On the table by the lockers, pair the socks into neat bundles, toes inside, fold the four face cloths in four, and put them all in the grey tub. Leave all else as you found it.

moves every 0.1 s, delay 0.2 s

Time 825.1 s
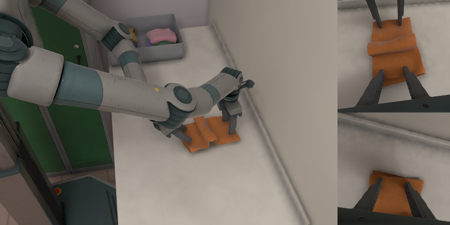C547 R557755467510599502524500403061e498658404 L513753455554583516529500404050e445680521

L486498495498500507500
hold
L496498499
hold
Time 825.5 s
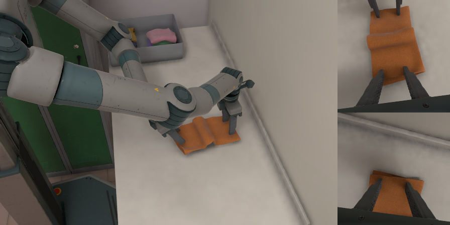C547 R557755467510599502524500403061e498658404 L507752453545588514529500404050e445681521

hold
hold
L503499501498500503500
L506498502497500507500
R499502499 L510498504497499508500
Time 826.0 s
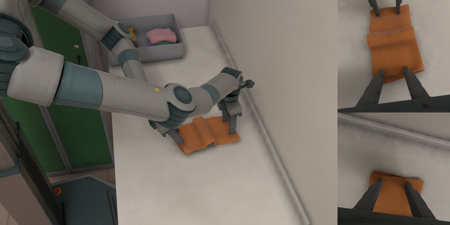C547 R557755467510599502524500403061e498658404 L506752453544589514529500404050e445681521

L511500504497499507500
L509502504
L507504503
hold
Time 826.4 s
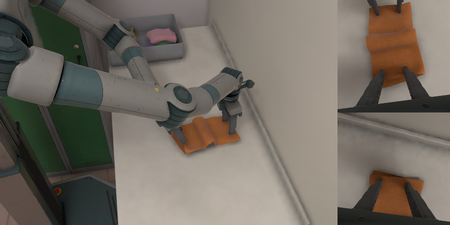C547 R557755467510599503524500403061e498658404 L510752454537592512530500405050e447679521

hold
R498501499
hold
hold
hold
